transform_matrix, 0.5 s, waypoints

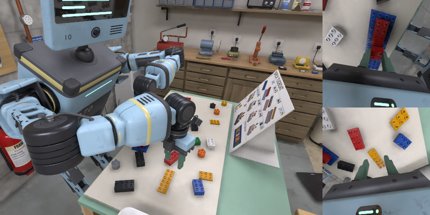R 549 -129 91, 0 -1 -100, 94 -35 0, 44. L 365 29 59, 0 0 -100, -99 -12 0, 30. Base. Camera 661 -563 571, -30 80 -52, 93 37 3
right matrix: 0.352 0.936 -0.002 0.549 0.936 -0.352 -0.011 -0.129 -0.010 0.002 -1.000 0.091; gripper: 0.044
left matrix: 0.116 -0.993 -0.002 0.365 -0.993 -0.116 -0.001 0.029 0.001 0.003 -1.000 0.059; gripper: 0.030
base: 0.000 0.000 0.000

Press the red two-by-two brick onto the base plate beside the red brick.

right matrix: 0.352 0.936 -0.002 0.549 0.936 -0.352 -0.011 -0.129 -0.011 0.002 -1.000 0.091
left matrix: 0.117 -0.993 -0.002 0.365 -0.993 -0.117 -0.001 0.027 0.001 0.002 -1.000 0.042; gripper: 0.000
